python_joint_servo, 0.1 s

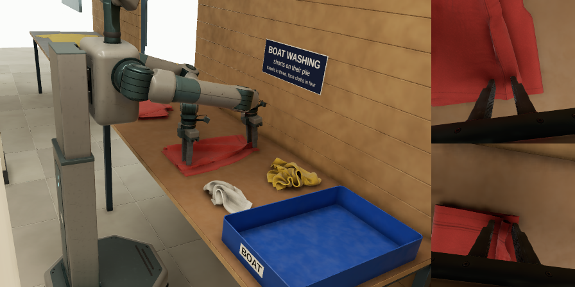R joints 79 6 -98 57 -103 71 -125, 766 -13 833, 17 0 -98, 0 -100 0, 38. L joints 76 3 -106 118 70 -83 119, 360 -77 832, 0 0 -100, 1 -100 0, 34. Torso joints 741. Base. Camera -348 -1490 1611, 47 79 -40, 87 -49 8
right.servo_j([1.383, 0.104, -1.709, 0.998, -1.797, 1.233, -2.188])
right.gripper.move(0.038)
left.servo_j([1.334, 0.053, -1.842, 2.064, 1.219, -1.445, 2.075])
left.gripper.move(0.034)
torso.move(0.741)
base.move(0.000, 0.000, 0.000)

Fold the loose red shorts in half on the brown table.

right.servo_j([1.382, 0.106, -1.710, 0.998, -1.798, 1.231, -2.189])
right.gripper.move(0.024)
left.servo_j([1.329, 0.052, -1.845, 2.061, 1.214, -1.444, 2.075])
